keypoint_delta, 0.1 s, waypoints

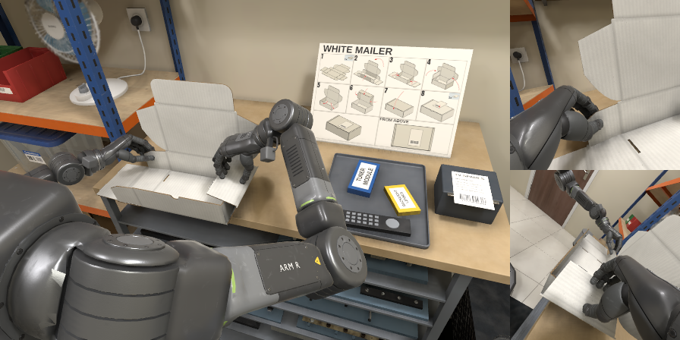R -94 523 642, -22 97 7, -93 -23 28, 36, tips 14 19 126, 21 70 125, 4 70 125, -12 69 121, -27 71 110. L -350 565 806, 70 67 25, -26 57 -78, 0, tips 18 -44 123, 21 -59 125, 6 -52 125, -12 -47 120, -28 -53 110. Base. Camera 1470, -4 62 78, 100 7 0

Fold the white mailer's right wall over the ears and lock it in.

R506504499508502496485495503t500499498i500510500m500509500r500505500l500505499 L500500499500502498502497505t491475486i499519492m499510494r500502499l500500500 B500500500
